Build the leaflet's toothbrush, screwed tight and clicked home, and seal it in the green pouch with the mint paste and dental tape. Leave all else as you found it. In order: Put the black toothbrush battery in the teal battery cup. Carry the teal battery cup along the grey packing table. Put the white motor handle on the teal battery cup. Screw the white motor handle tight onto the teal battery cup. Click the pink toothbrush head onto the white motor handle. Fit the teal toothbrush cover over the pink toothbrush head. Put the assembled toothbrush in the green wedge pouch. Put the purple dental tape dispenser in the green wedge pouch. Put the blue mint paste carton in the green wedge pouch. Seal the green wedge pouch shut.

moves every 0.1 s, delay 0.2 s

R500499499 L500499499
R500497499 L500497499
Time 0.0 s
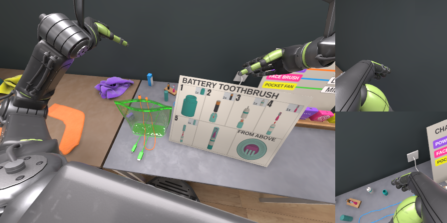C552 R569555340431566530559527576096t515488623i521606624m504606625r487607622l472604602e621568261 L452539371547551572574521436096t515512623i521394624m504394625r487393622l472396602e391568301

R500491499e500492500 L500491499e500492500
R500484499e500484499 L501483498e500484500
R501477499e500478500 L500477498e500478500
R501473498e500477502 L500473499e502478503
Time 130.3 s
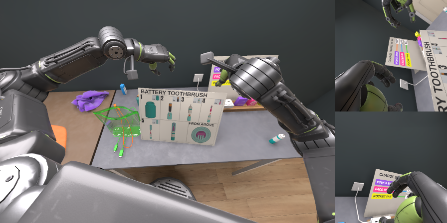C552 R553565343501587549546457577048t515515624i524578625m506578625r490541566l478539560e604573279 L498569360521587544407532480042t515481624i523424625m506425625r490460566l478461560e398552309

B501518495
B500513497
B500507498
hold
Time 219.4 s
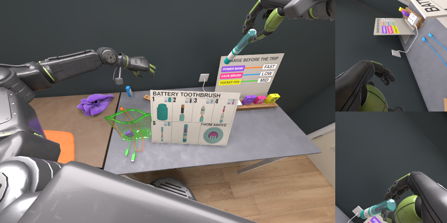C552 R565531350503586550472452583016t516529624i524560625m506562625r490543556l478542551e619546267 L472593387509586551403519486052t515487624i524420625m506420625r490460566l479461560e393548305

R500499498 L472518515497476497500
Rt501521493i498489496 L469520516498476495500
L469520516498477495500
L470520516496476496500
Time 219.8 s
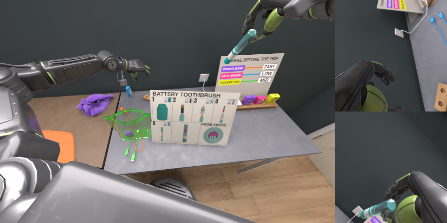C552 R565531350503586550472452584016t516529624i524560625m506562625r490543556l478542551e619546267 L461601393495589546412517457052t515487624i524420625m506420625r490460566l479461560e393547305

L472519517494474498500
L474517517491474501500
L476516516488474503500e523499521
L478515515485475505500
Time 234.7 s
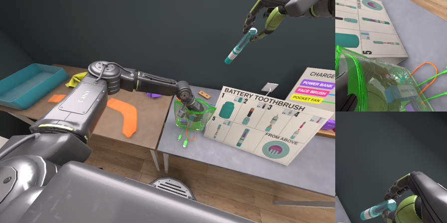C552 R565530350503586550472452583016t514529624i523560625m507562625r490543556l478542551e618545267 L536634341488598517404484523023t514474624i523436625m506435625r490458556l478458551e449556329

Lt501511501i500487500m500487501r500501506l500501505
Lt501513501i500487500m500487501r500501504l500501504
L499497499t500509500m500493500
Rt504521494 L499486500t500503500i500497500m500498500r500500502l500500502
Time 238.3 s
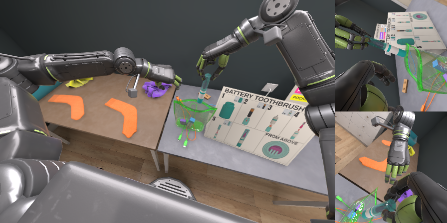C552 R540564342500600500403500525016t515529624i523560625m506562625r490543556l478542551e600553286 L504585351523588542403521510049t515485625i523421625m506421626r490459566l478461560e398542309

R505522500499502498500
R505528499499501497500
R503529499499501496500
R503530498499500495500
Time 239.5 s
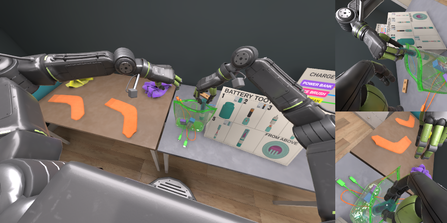C552 R545599341516599495405516526016t515529625i523560625m506562625r490543556l478542551e603566282 L504585351523588542403521510049t515485625i523421625m506421626r490459566l478461560e398542309

R503521498500500499500
R502520498
R501519498500500499500
R502517498500500499500t502523492m499488495
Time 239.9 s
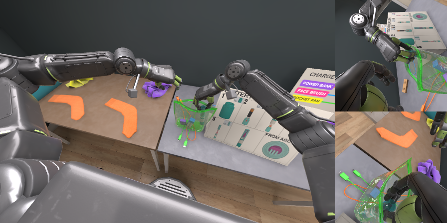C552 R546610340519598495405520526016t515529625i523560625m506562625r490543556l478542551e603571280 L504585351523588542403521510049t515485625i523421625m506421626r490459566l478461560e398542309

R502515498500500499500
R501509498
hold
hold
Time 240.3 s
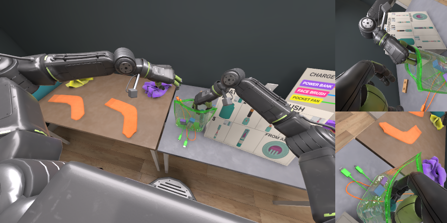C552 R547617340520598495406521526016t515529624i523560625m506562625r490543556l478542551e603575279 L504585351523588542403521510049t515485625i523421625m506421626r490459566l478461560e398542309

hold
hold
Lt500504500i499495501m500507497
Lt500513501i497485501m499522485
Lt500521500i495478500m499532466
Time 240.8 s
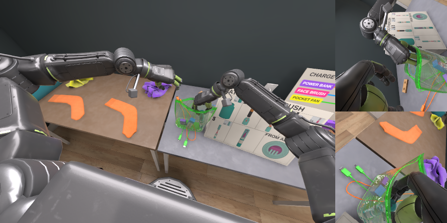C552 R547618340520598495406521526016t515529624i523560625m506562625r490543556l478542551e603576279 L504585351523588542403521510049t515485625i523421625m506421626r490459566l478461560e398542309

Lt500521499i494480498m500527459
Lt500515497i494488497m501514469
Lm501504485
Lt500503499m501502493
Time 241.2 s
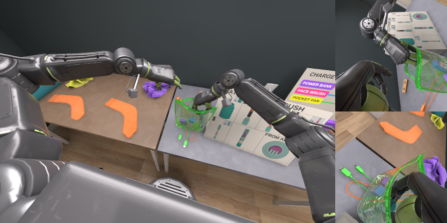C552 R547618340520598495406521526016t515529624i523560625m506562625r490543556l478542551e603576279 L504585351523588542403521510060t515501626i520403626m505449601r490459566l478461560e398542309

Lm500500495
hold
Lt500498501i500501501m500499498
Rt502518494i499493497m500491496r500500501 L501501499496495500500t500483501i500512501
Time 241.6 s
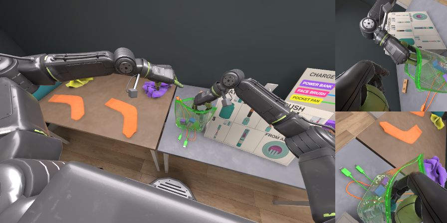C552 R547618340520598495406521526016t515529624i523560625m506562625r490543556l478542551e603576279 L504585351523588542403521510070t515512623i515397624m506457577r490459566l478461560e398542309

Rt501504498i500504500m500503499r500499502l501498503 L502503500489487501500t500484501
Rt500489500i501515500m500513500r500498505l500499505 L502504501484482501500t500487500i500513500
Rt500485500i500513500m500516500r500498509l501498507 L502505501482481500500t500496499i500511500
Rt500482501i500516500m501515500r500498508l500499506 L501506501481481499500t500498498i500511500
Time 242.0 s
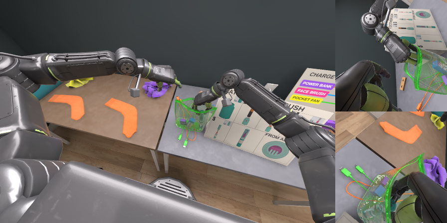C552 R547618340520598495406521526017t515530624i524561625m506563625r490543556l478541552e603576279 L504586351519591537402521500054t515501626i515407626m506457575r490459566l478461560e400542310

Rt500486500i500509500m500507500r500499506l501499505 L500506501481480498500t500490500i500512500
R500491498t500491500i500505500m500502500l500500504e501493502 L500506501482480496500t500489500i500505500
R500479498t500494499l501500504 L500506501483481495500t500489500i500505500
R501469499 L499506501483481494500t500501500
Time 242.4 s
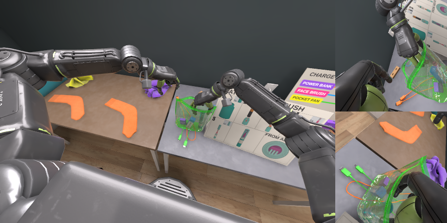C552 R547618340520598495406521526051t515514624i524579625m506580625r490540565l479539559e603576279 L504590351513598514408517465040t515493624i515420626m506457575r490459566l478461560e403541313

R501464499t500499500l500500499 L499506500483481492500t500497500i500509499m500500498r500500499l501500499
R499467499499505501500t500506501i500498500m500498500r500500499 L499507500484482491500t500497500i500502500m500500499r500501500l501500500
R496475501498512502500t501512500i499496500m500496499r500500497l500500497 L498507500485482490500m500500501
R495484502497519504500t500505500i500498500m500499500r500500499l500500499 L498507500486482489500i500501500m500500501
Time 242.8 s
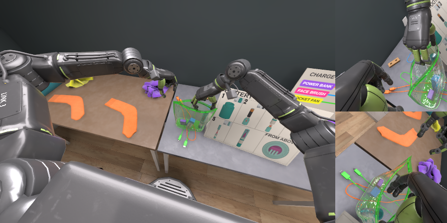C552 R547606340520598495406521526056t515509624i524580625m506580625r490540567l479539562e604570280 L504593351521597492424511436030t515486625i515426625m506457574r490459566l479461560e403543313

R496491502498524505500i500501500m500502500 L498507500486482487500t500498500i500499500e491508494
R498495502498527506500 L498508499487482486500i500499500e491508493
R498496501498528506500i500502500e507502494 L498508498489483486500
R497497500499528506500e507503493 L498507498491484486500
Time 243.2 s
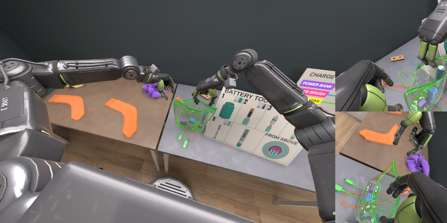C552 R545599340513598487415518550047t515516624i524577625m506578625r490540565l479539560e604567280 L504596351541589479446506416024t515482625i515428625m506457574r490460566l479461560e400547311

R497496501500528507500 L498506498492485485500
R496498501500528507500 L498506499494489489500
R496498501501529506500
R497497501502529506500 L501499499
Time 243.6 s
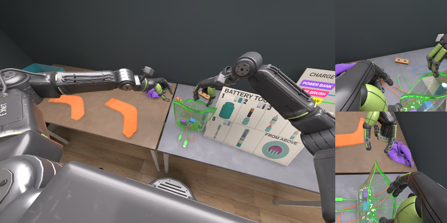C552 R542598342497599483442512581050t515515624i524579625m506580625r490540565l479539560e608569277 L503599351564574480469501405024t515481625i515426625m506457574r490460566l479461560e395552307

R497498500502528506500 L501499498500499500500
R496498499502528506500
R496497499503529506500
R496497500504527505500e495503504
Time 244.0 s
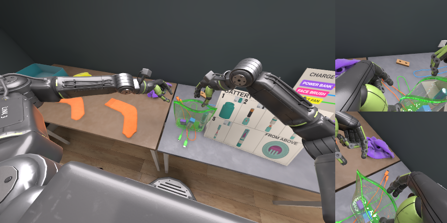C552 R540597343482598491481506598050t515515624i524579625m506580625r490540565l479539560e609571275 L503600351568571482474500403024t515481625i515426625m506457574r490460566l479461560e394554306

R496498499503523504500
R497498499502516502500
R499499499501507501500
L501499499
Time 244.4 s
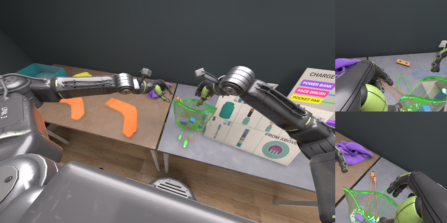C552 R538596344474596505521501598050t515515624i524579625m506580625r490540565l479539560e607573276 L503600351568571482474500403024t515481625i515426625m506457574r490460566l479461560e394554306

hold
hold
Rt500499500i500502500m500498500
Rt500493501i498509501m499487495
Rt500484501i495517501m499474479
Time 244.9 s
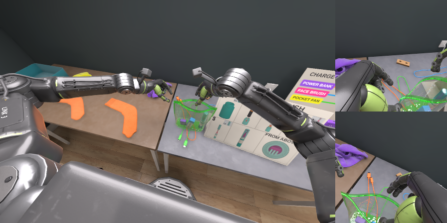C552 R538596344473596507527500596050t515515624i524579625m506580625r490540565l479539560e606573277 L503600352568571482474500403024t515481625i515426625m506457574r490460566l479461560e394554306

Rt501481501i493522499m500469461
Rt501482498i495514498m501478458
Rt500487497i496509497m501490471
Rt500492498
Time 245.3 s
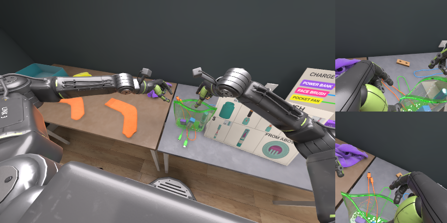C552 R538596344473596507527500596059t515500625i519596626m505553604r490540565l479539560e606573277 L503600352568571482474500403024t515481625i515426625m506457574r490460566l479461560e394554306

Rm500499495
Rt500499500
Rm500500499
hold
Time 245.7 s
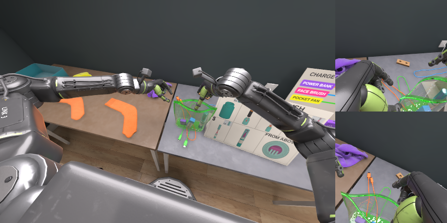C552 R538596344473596507527500596070t515487623i516601625m506543575r490540565l479539560e606573277 L503600352568571482474500403024t515481625i515426625m506457574r490460566l479461560e394554306

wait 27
R493501500500501500500t500510501i500495500 L507504496t500499500i500501500
R486503502t500516501i500489500 L514509493t501491499i501508499m500500499r500499499l500500499
R484505503500501500500t500515501 L516512493t500496500i500504500m500499500r500499500l499500500
R484505502500502500500t500513500 L515513494t501489498i501510498m500500499r500500499l500500499
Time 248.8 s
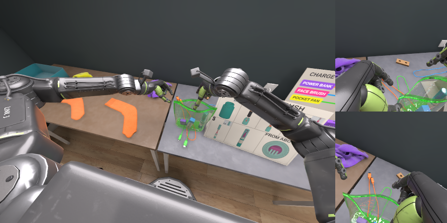C552 R535596344473596507528500596062t515493624i515597626m506543574r490540565l479539560e605573278 L505601351568571482474500403024t515480625i515426625m506457574r490460566l479461560e395555307

R484504502500502500500t500506500i500493499 L514513495t499501500i499499500m500500501r500500501l500500501
R484504502t500507500i500495500 L513512495
R486506502500501500500i500495500 L508507497
R488507501t500505500i500497500
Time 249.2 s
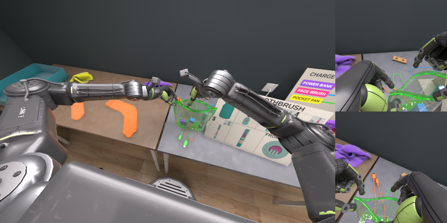C552 R528599346474596508530500596042t515508624i515587625m506543574r490540565l479539560e599575282 L512607349568571482474500403013t516473624i516433625m506457574r490460566l479461559e399560310

R491508500501501500500t500512499i500488499m500500498r500501498l500500498 L501499499
R495510500t500503500i500495500m500500499r500501500l501500500
R497510500t500497500i500501500m500500501r500500501
R497509500l500500501
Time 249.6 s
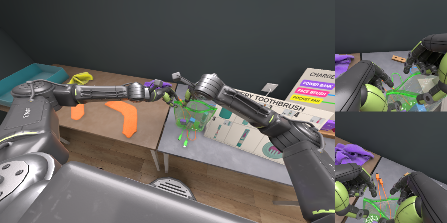C552 R523602347474596508531500595033t515514624i515581625m506543574r490540565l478539559e594577284 L513608348569570482474500403018t515476624i515430625m506457575r490460566l479461560e401562311

R498509500m500500501
R498509499
R499506499e500500500
hold
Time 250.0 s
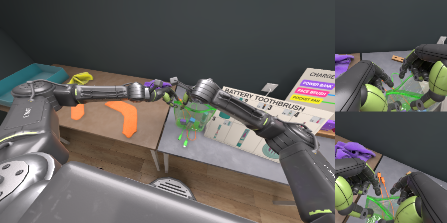C552 R522607347474596508531500595036t515511624i515582625m506543575r490540566l479539560e593579284 L513609348569570482474500403018t515476624i515430625m506457575r490460566l479461560e401562311

hold
hold
Rt500512500i500489500 Lt500496500i500504500
Rt500509500i500493500m500500499r500500499
Rt500505500i500497500m501500500r499500500 Lt500496500
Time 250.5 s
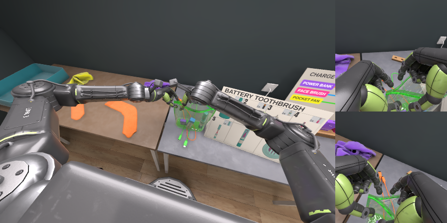C552 R521609347474596509531500595036t515511624i515582625m506543574r490540566l478539560e593579284 L513608348569570482474500403018t515476624i515430625m506457575r490460566l479461560e401562311

Rt500503500i500496500m500501500 Lt500496500i500504500
Rt500503500m500500501r500500501 Lt500496500
Lt500496500i500504500
Rt500505499i500494499m500499500 Lt500496500i500504500
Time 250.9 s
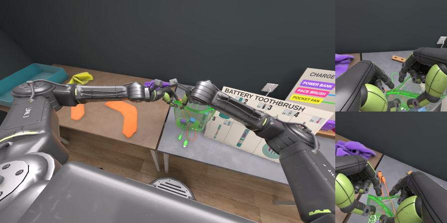C552 R522609347474596509531500595024t515520624i515574625m506544574r490540566l478539560e593579284 L513608348569570482474500403010t515471624i515435625m506457574r490460566l479461560e401562311

Rt501516496i502484496m500500497r500500498l501500498 Lt500496500i501504500
Rt500505499i500495499m500500499r500500499l501500500 Lt500496500i501504500
Rt499497501i499504501m500500501r500501500 Lt500496500i501504500
Rm500500502r500500501l500500501 Lt500496500i500504500
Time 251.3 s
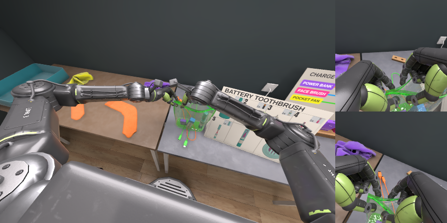C552 R522609347474596509531500595008t516530623i517562623m506543573r490540565l479539559e593579284 L513609348569570482474500403003t515466624i516440625m506457574r490460566l479461560e401562311

Lt500496500i500504500
Lt500496500i500504500
Lt499496500i500504500
Lt500496500i501505500
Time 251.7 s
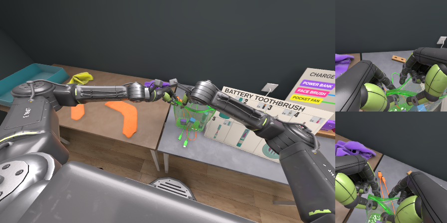C552 R522609347474596509531500595018t515524624i515570625m506543575r490540566l479539560e593579284 L513608348569570482474500403000t515462624i516444625m506457574r490460566l479461560e401562311

Lt500494500i501505499
Lt500493500i501506499
Li500503499
Lt501487495i502515495m500500499r500500499l500500499
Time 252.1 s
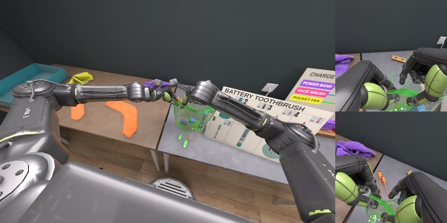C552 R522609347474596509531500595018t515523624i515570625m506543575r490540566l479539560e593579284 L513608348569570482474500403000t515461625i516446626m506457574r490460566l479461560e401562311

Lt502474489i505528488m500500497r500500497l501500497
Lt504465482i508537480
Lm500500497r500500497
Lt504464483m500500497r500500497l501500497
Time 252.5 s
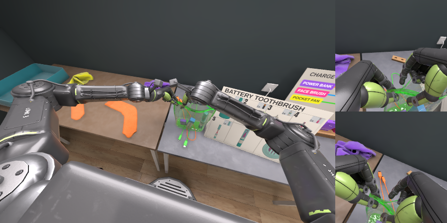C552 R522609347474596509531500595018t515523624i515570625m506543575r490540566l479539560e593579284 L513608348569570482474500403000t515460626i516446626m506456573r490460565l479461558e401562311

Lm500500497
Lm500500497r500500497
Lm500500497r500500497l500500498
Lm500500497l500500498
Rt500506500i500495500 Lm500500497r500499497l500499498
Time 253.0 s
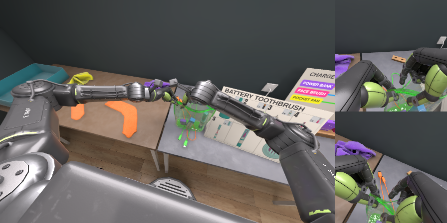C552 R522609347474596509531500595018t515523624i515570625m506543575r490540566l479539560e593579284 L513608348569570482474500403000t515459626i516446626m506456568r490460561l479461555e401562311

Lm500500497l500499498
Ri500495500
Rt500505500i500495500 Lm500499498r500499499l500499499
Rt500504500i500495500
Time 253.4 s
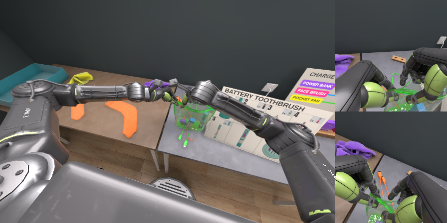C552 R522609347474596509531500595011t515528624i515566625m506543575r490540566l479539560e593579284 L513608348569570482474500403000t515459626i516446626m506456564r490459558l479460552e401562311

Rt500504500i500495500 Lm500499499r499499499l500499499
Rt500504500i500495500 Lr499499499l500499499
Rt500504500i501495500
Rt500505500i501494500 Lr500499499
